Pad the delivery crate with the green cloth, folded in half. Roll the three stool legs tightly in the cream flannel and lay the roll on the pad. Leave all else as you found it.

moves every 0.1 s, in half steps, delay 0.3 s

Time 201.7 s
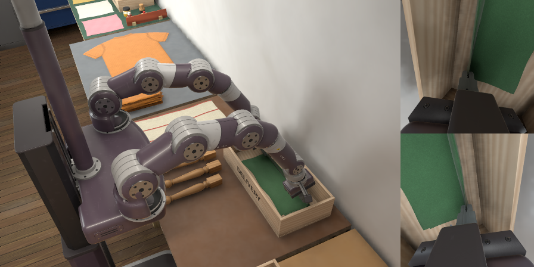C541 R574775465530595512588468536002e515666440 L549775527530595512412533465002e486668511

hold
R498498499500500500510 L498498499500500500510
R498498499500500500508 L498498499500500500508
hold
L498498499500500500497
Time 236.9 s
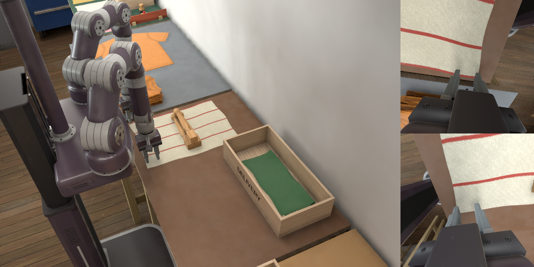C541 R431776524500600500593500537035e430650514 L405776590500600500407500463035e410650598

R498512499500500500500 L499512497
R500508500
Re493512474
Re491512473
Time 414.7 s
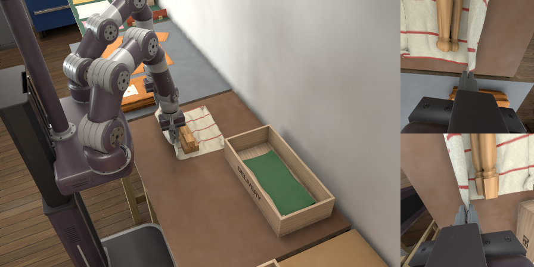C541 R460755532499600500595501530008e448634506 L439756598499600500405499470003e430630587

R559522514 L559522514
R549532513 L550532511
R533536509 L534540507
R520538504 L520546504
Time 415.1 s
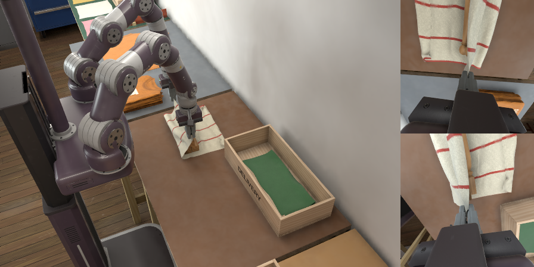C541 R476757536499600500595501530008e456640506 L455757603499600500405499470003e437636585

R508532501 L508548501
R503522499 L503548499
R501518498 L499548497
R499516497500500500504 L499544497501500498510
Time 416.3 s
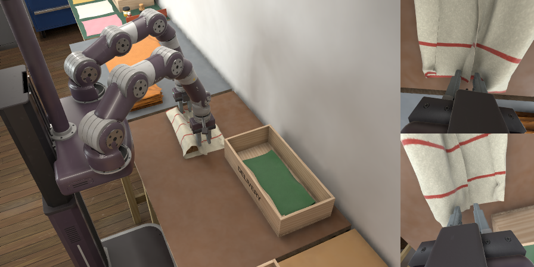C541 R486770539500600500595501530030e463654509 L465777605500600500405500470031e444655588

R511520500 L504492500
hold
R499498497
hold
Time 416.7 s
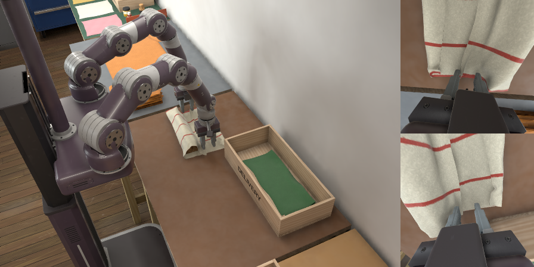C541 R490777540499600499595501530034e465662510 L467775606500600500405500470035e444654587

R500494500 L499494497
R504472500 L504478500
R506446502 L508458501
R501430509500496500500 L507440498500496500500
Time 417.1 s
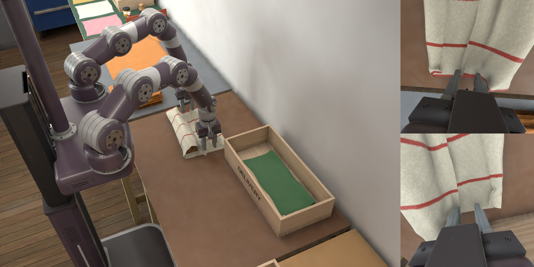C541 R491777540500600500595501530034e465662510 L467775606500600500405500470035e444654587

R493428512500494500500 L504434495500494500500
R493454508 L502454494500494500500
R495484502500498500500
hold
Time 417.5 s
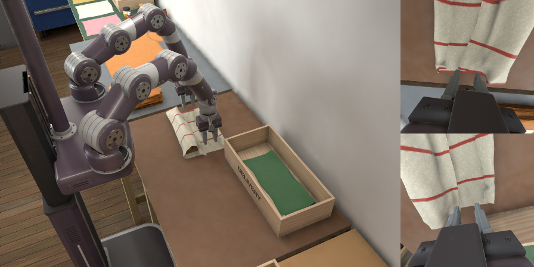C541 R491765542500600500595500532034e463651508 L468766606500600500405500468035e442645585

hold
hold
hold
B504500500
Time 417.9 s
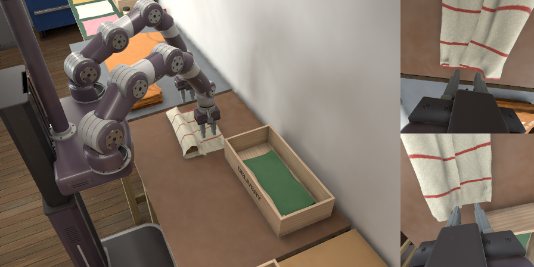C541 R491762543500600500594500533034e462650508 L469762606500600500406500466035e442643585

B515500500
R503500499 B529500501
B538500501
B538500500
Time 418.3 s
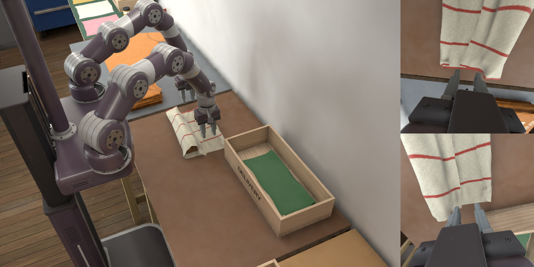C541 R491761543500600500594500533034e465650509 L469762606500600500406500467035e444643586

B530500500
B515500500
hold
hold
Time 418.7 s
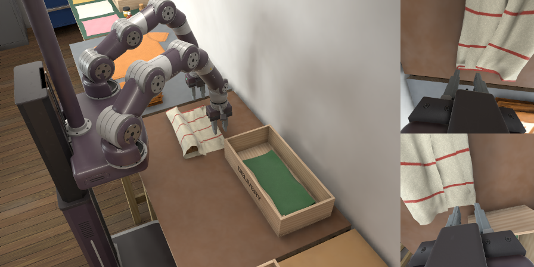C541 R507763549499600500594501533034e479650515 L485763613499600500406499466035e458644591

hold
hold
hold
hold
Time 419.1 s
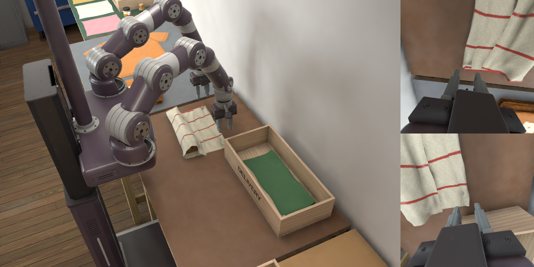C541 R507761549500600500594500533034e479650515 L484761612500600500406500466035e459643592

R497496497
hold
hold
R492524503500500500508 L504522491500502500508
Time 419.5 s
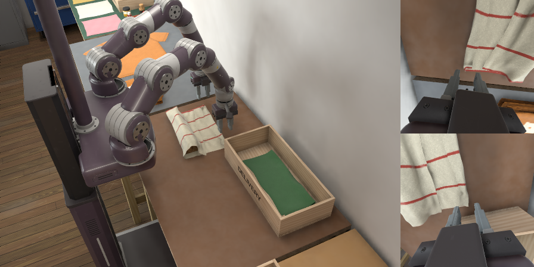C541 R508762550500600500594500533034e480650515 L486762613499600500406499466035e459643592

R486548508500502500515 L508546484500502500514
R484556509 L507556481500502500500
R484552507 L507550483501502498500
R489542502503502499500 L502540488501502498500
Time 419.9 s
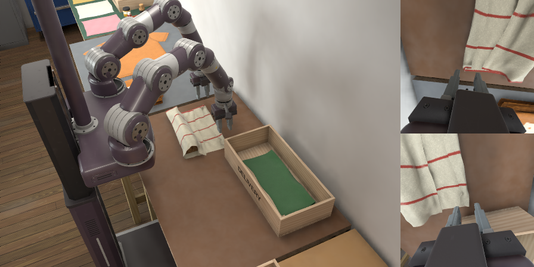C541 R507765550500600500594500533050e480654517 L486765612500600500406500467048e461648592

R494532500 L500530494
R502526501 L501522496
R508520501500500500500 L506518500
R519510505 L519510505
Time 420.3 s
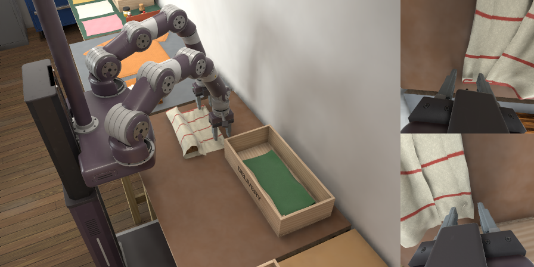C541 R504776552500600500595500531049e479662519 L487776609500600500405500468049e463656592

R531502510 L531502510
R536498512 L536496512
R536498512 L538496513
R536498512 L536498512
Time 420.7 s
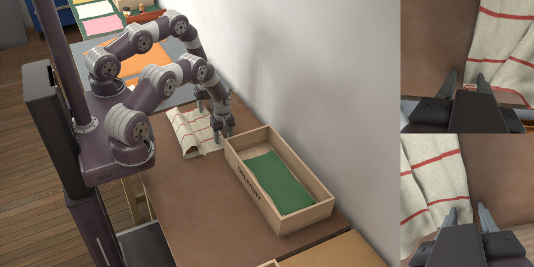C541 R507780553500600500595500531049e481668519 L491779610500600500405500468049e465660591

R536498512 L536496512
R534496511 L536496512
R532492510 L532494510
R521478506 L521480506
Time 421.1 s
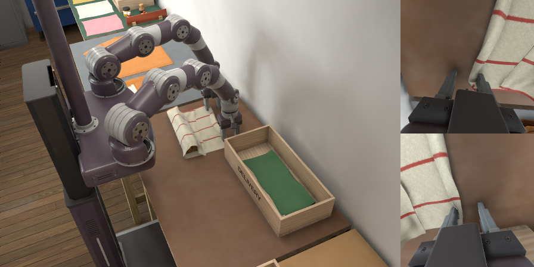C541 R516780556500600500595501531049e484674518 L499779613500600500405500468049e466665591

R506464500501500498497 L506464502
R490454492501500498497 L488454497
R479450483500500500495 L472452495500500500493
R467454474 L458456497
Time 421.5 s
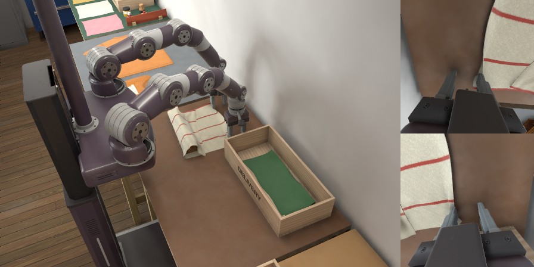C541 R521777559500600500595500531049e486674518 L505777616500600500405500468049e466665590

R461462468500500500494 L448464497500500500494
R461468463 L444468500
R464472465 L447470499
R476482478 L465480497
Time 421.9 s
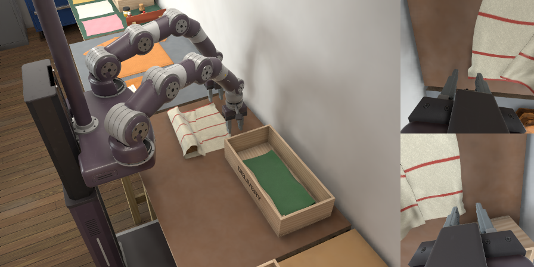C541 R516768555500600500595499531035e483659517 L498768616500600500405500468036e463653591

R489492489 L486492497
hold
L500498500
hold
